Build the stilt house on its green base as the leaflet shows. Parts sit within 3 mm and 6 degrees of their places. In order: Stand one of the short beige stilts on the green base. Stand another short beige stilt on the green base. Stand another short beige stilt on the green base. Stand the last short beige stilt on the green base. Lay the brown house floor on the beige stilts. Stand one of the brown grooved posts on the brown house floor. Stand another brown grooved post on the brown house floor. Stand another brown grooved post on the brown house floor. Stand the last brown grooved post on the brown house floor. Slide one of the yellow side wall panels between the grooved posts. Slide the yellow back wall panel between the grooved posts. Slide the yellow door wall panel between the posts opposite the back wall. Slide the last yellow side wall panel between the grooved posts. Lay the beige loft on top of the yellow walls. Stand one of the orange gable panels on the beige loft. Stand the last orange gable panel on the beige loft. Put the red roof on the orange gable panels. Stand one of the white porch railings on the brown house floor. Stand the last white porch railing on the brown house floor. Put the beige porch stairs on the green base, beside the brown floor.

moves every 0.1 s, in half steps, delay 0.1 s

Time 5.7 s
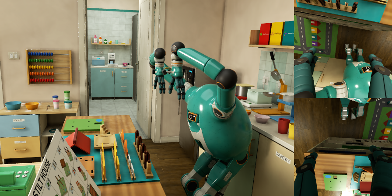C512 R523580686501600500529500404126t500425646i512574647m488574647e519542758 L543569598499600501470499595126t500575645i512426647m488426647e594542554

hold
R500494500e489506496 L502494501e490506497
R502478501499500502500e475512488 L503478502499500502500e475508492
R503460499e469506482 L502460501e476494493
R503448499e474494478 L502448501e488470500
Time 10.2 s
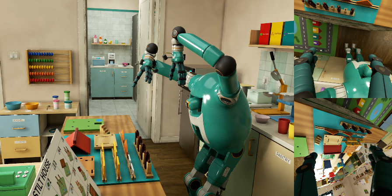C512 R492562632472578445558468425126t500425646i512574647m488574647e508542733 L542550598500600501470499595126t500575645i512426647m488426647e592527555

R437470390472472563500e495518458
R447464393474468571500e495522456
R462462397478466577500e497522454
R480460401484464586500e501518456
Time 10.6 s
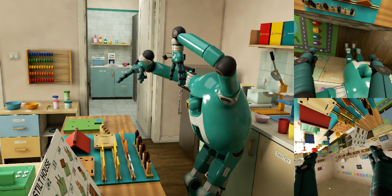C512 R478555608457549424583488445126t500425646i512574647m488574647e507546723 L542550598500600501470499595126t500575645i512426647m488426647e592527555

R500460410488462592500e503514458
R516464418492460598500
R532468427497458604500
R547478439501460608500
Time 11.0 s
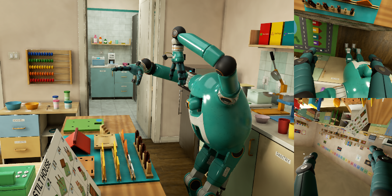C512 R477546587461513409585543470126t500425646i512574647m488574647e508549714 L543550598499600501470499595126t500575645i512426647m488426647e592527555

R557488451505462610500
R561506461507462608500
R559516471509464606500
R552534481513466604500
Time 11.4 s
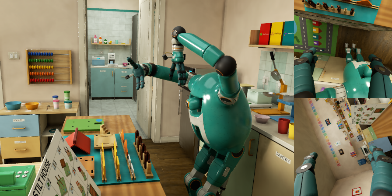C512 R489543576488495401531595492126t500425646i512574647m488574647e509550707 L543550598499600501470499595126t500575645i512426647m488426647e592527555

R546546489516466600500
R538556499518466596500
R526564507520468591500
R514570512522470585500e506494490
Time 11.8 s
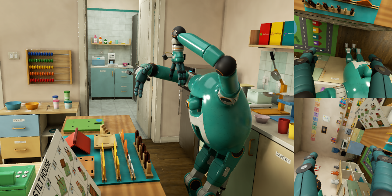C512 R500553573514508401457591502126t500425646i512574647m488574647e511550703 L543550598499600501470499595126t500575645i512426647m488426647e592527555

R504574516524470579500e506498488
R493572522524472571500e504498488
R487566526524474565500e504494488
R481560528525476557500
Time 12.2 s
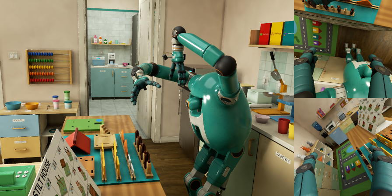C512 R502570577523536410413550499126t500425646i512574647m488574647e512549701 L542550598499600501470499595126t500575645i512426647m488426647e592527555

R479552528525478549500
R477548527523480541500
R477540525519484534500e502500494
R479530524515488526500e500502498
